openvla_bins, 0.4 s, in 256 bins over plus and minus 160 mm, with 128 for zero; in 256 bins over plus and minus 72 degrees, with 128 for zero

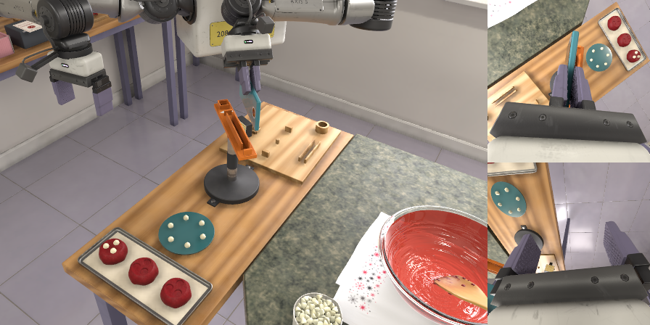R -326 -125 866, -1 83 56, -89 -26 37, 94. L 15 -155 873, 12 99 -3, -97 11 -20, 9. Camera 724, 4 -77 -63

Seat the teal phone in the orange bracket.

128 128 128 128 128 128 255 115 143 127 128 124 125 0
